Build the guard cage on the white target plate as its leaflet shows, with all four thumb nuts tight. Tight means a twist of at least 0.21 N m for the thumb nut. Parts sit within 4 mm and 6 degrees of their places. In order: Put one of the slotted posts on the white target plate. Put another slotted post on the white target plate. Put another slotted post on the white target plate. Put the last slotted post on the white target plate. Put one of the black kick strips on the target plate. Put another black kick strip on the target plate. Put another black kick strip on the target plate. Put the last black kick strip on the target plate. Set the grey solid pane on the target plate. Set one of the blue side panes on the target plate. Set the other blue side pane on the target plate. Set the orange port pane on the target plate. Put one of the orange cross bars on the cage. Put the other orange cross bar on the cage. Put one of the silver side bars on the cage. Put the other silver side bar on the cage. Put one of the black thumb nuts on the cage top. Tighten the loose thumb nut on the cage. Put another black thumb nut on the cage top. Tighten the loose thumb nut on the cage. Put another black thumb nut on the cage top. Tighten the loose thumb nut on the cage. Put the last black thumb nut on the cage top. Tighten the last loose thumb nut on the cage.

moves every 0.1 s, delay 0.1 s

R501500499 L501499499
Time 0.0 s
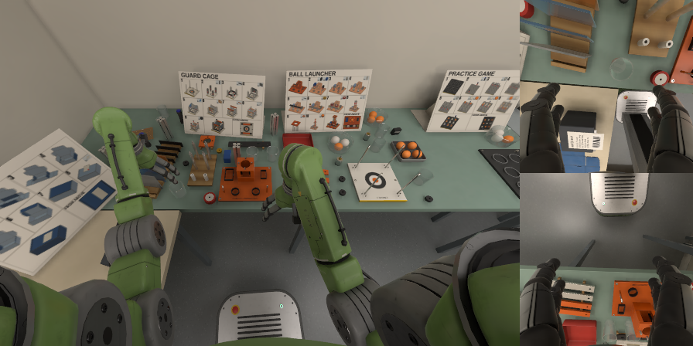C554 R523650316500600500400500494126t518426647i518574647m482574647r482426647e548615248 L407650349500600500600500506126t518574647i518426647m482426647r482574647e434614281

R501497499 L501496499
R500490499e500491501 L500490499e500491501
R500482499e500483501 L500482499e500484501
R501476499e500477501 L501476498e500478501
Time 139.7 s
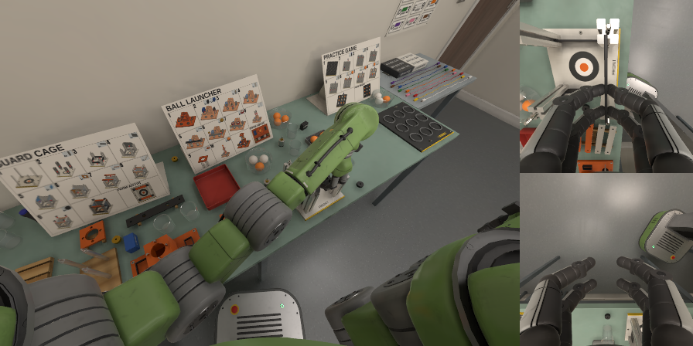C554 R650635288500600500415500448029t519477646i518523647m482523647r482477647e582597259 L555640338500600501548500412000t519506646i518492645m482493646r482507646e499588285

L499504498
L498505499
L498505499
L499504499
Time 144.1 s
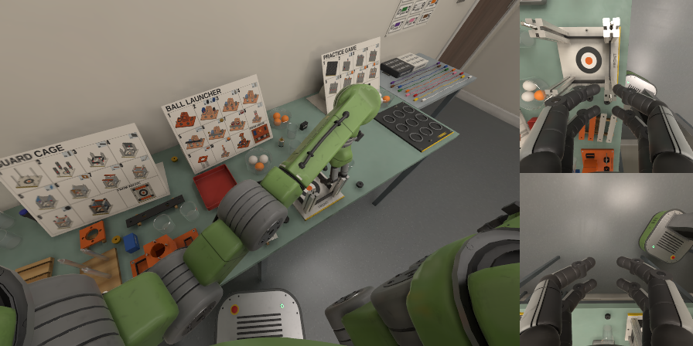C554 R649635288500600500415500448029t519477646i518523647m482523647r482477647e582597259 L551628338501600501548501412017t519516646i518483646m482483647r482517647e495586284

L431507511500501500500
L431507513500501500500
L432506515499501501500
L433505516499501501500
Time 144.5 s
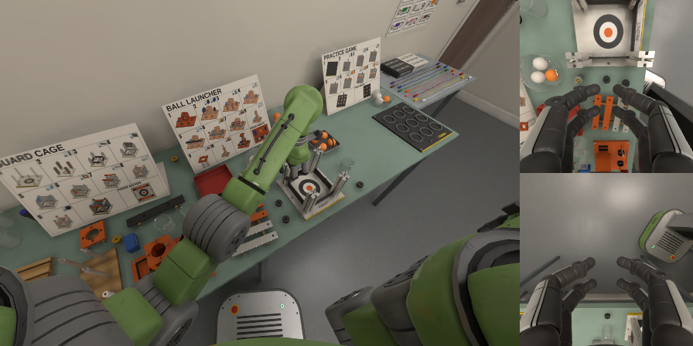C554 R650635288500600500415500448029t519477646i518523647m482523647r482477647e583597259 L521631343501600501547501412017t519516646i518483646m482483647r482517647e479592281

L432505517e472509502
Re501500501 L431505517499501501500e474510505
L430504515e474507506
Re501499500 L431503513500501501500e475507505
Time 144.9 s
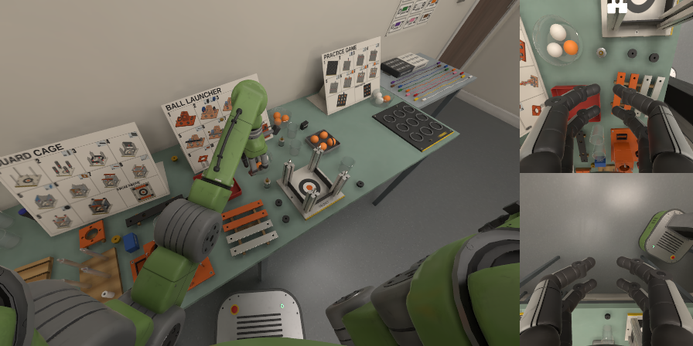C554 R650634288500600500415500448029t519477646i518523647m482523647r482477647e583597259 L492633350501600500545500411017t519516646i518483646m482483647r482517647e466595281

L431504510
L431502507
L430502503
L430503500
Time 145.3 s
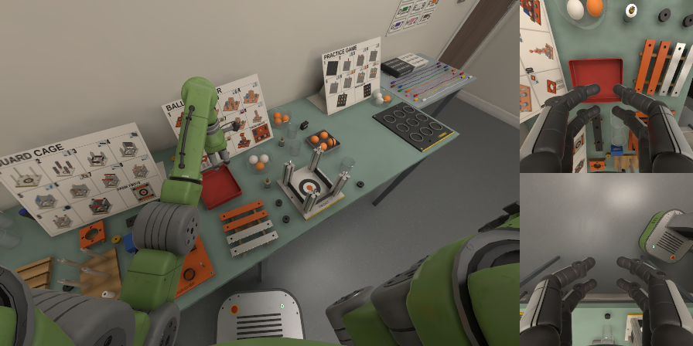C554 R650635288500600500415500448029t519477646i518523647m482523647r482477647e583597259 L462634355501600500545500411017t519516646i518483646m482483647r482517647e454597283

L431503496500501501500
L431502492
L431502487e475500495
L432502483
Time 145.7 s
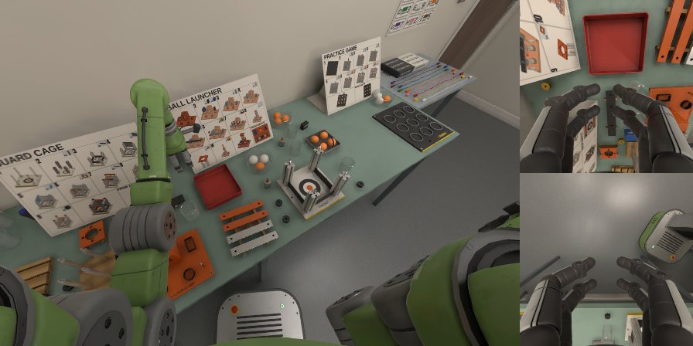C554 R650635288500600500415500448029t519477646i518523647m482523647r482477647e583597259 L432636354501600500544500410017t519516646i518483646m482483647r482517647e443598282

L434502478
L435502475
L437502471500501501500
Re500501500 L438502468e478498488
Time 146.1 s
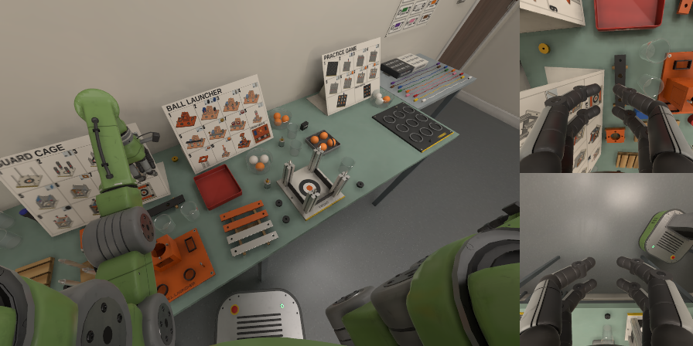C554 R650635288500600500415500448029t519477646i518523647m482523647r482477647e583597259 L403637346501600500544500410017t519516646i518483646m482483647r482517647e432599279

L440502464
L443501461
L446502457
L449503453
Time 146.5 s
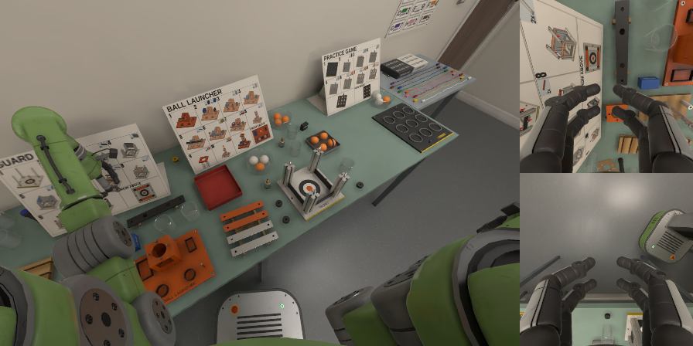C554 R650636288500600500415500448029t519477646i518523647m482523647r482477647e584598259 L377639331501600500543500410017t519516646i518483646m482483647r482517647e422600273

L452503450500501501500
L455502448
L458503445
L461503442
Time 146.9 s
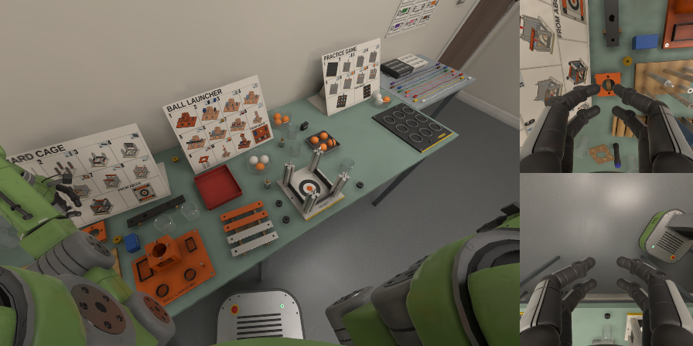C554 R650636288500600500415500448029t519477646i518523647m482523647r482477647e584598259 L356640310500600500542500409017t519516646i518483646m482483647r482517647e414602265

L464504440
L467504440500501500500
L469505439
L470506439499501501500
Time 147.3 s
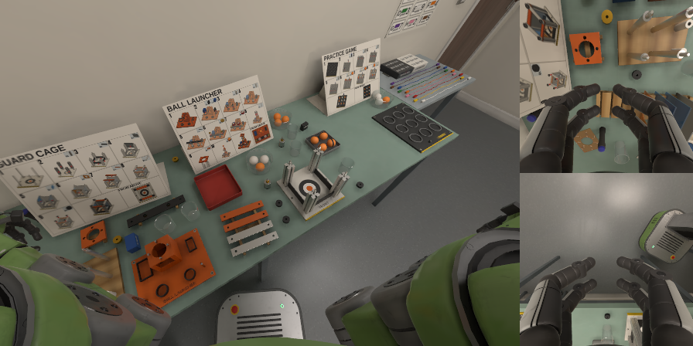C554 R650636288500600500415500448029t519477646i518523647m482523647r482477647e584598259 L341642288500600501542500409017t519516646i518483646m482483647r482517647e407603256

L470509441
L473512448499501501500
L481516465
L490517483
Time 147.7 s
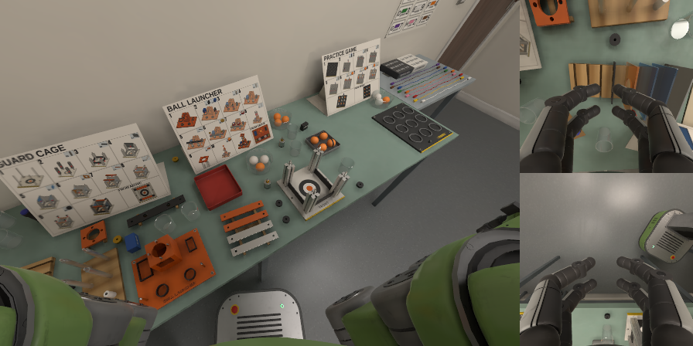C554 R650636288500600500415500448029t519477646i518523647m482523647r482477647e584598259 L327647260501600500540500408017t519516646i518483646m482483647r482517647e399606247

L497511494
hold
hold
hold
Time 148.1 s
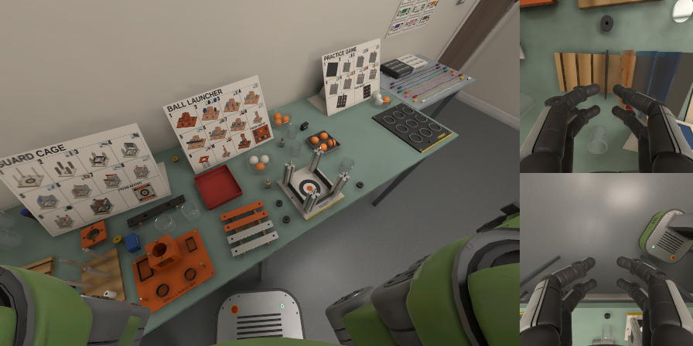C554 R650636288500600500415500448029t519477646i518523647m482523647r482477647e584598259 L324651255500600500540500408017t519516646i518483646m482483647r482517647e398609245

hold
hold
L501500500
L502500500
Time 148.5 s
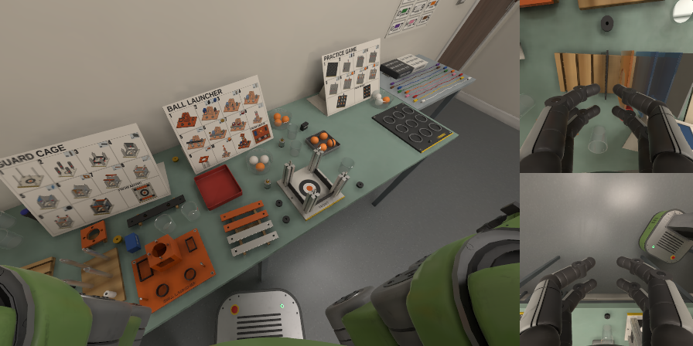C554 R650636288500600500415500448029t519477646i518523647m482523647r482477647e584598259 L324651255500600500540500408017t519516646i518483646m482483647r482517647e398609245

hold
hold
hold
L497492499494501497500
L494486499487501494500
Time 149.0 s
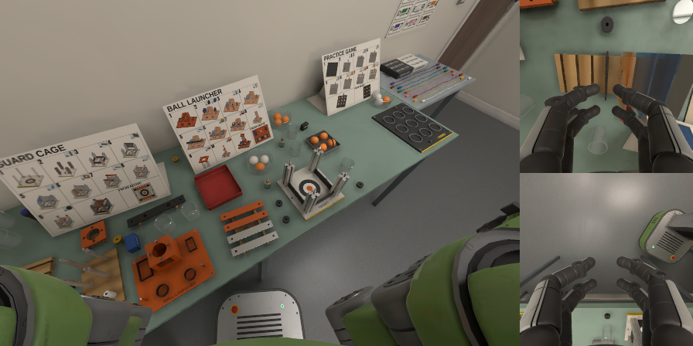C554 R650636288500600500415500448029t519477646i518523647m482523647r482477647e584598259 L324651255500600500540500408017t519516646i518483646m482483647r482517647e398609245

L491495501481501492500
L490511501477501491500
L493528501483501493500
L497541500492501497500
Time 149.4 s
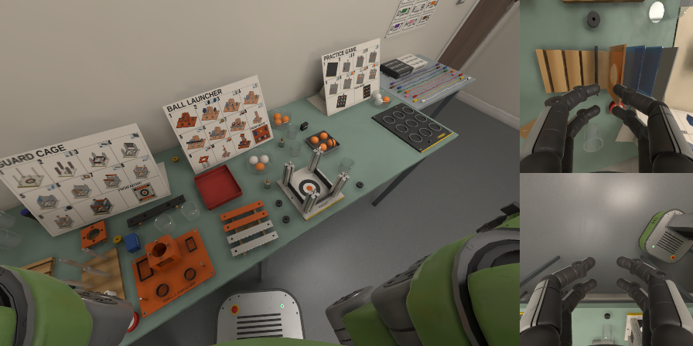C554 R650636288500600500415500448029t519477646i518523647m482523647r482477647e584598260 L322650255510597478537476410017t519516646i518483646m482483647r482517647e388601253

L500547499
L501543499
L502532499
L501520499
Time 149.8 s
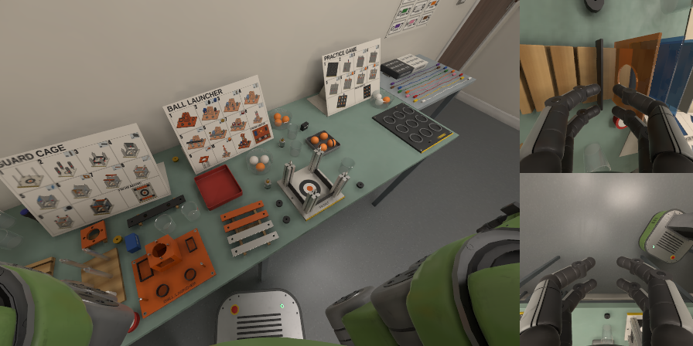C554 R650636288500600500415500448029t519477646i518523647m482523647r482477647e584598259 L321669254515593467535463414017t519516646i518483646m482483647r482517647e386607255

L500510499
hold
L501501499
Li500500501
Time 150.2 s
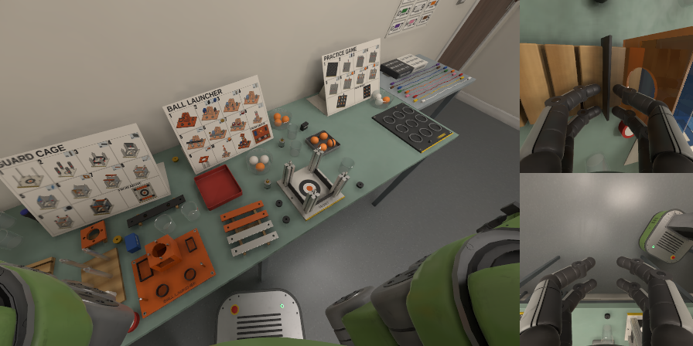C554 R650636288500600500415500448029t519477646i518523647m482523647r482477647e584598259 L320674254514593467535464414017t519516646i518484646m482485646r482517647e386609255

Lt500498500i500501501m500502501r500497500
Lt500496500i500503500m500504500r500495500
L501501498t500496500i500504500m500504500
L502502497t500496500i500504500m500505500r500495500
Lt500496500i500504500m500504500r500495500
